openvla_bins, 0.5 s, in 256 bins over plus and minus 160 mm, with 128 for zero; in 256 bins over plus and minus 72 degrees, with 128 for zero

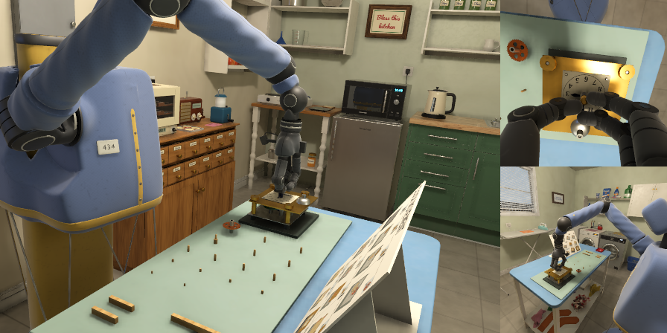R 97 71 1168, -8 96 26, 41 -21 89, 0, tips 0 -13 159, 15 13 161, -15 1 155. Base. Camera 472, 8 -96 -26

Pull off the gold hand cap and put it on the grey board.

128 120 126 128 128 128 0 128 125 131 128 129 129 128 130 130 128 128 128
